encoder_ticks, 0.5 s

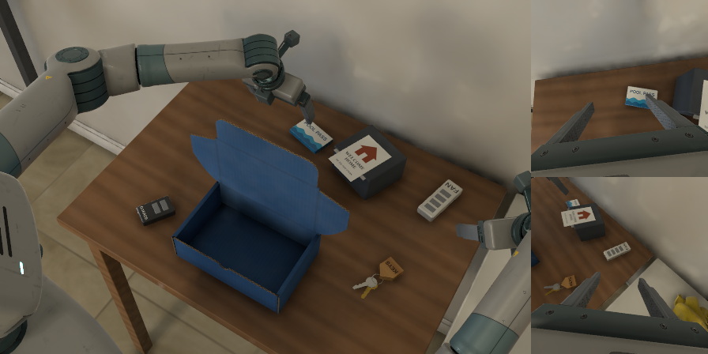R joints 45 22 0 81 -135 101 142, 771 -326 140, 40 40 -83, 71 -71 0, 88. L joints 74 25 -79 71 56 -74 54, 827 186 83, 40 4 -92, 11 -99 0, 120. Torso joints 729. Base. Camera 28 -381 1157, 46 36 -81, 61 -79 0
2559,2295,2043,2967,508,3193,3660,88,2888,2332,1149,2857,2682,1205,2661,120,729,0,0,2048

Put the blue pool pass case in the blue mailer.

2559,2295,2043,2966,507,3193,3660,88,2860,2284,1135,2800,2710,1297,2473,120,729,0,0,2048
